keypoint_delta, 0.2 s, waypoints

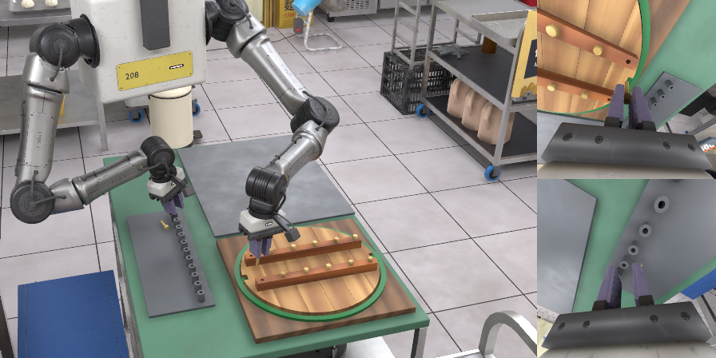R -240 1049 1628, 18 98 10, -57 19 -80, 20. L -8 1007 1379, -8 100 -4, -85 -9 -52, 11. Base. Camera 1982, 1 51 86, 100 -1 0

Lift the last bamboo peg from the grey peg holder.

R486518539481509477455499487 L499510476527503514509497502 B500500500
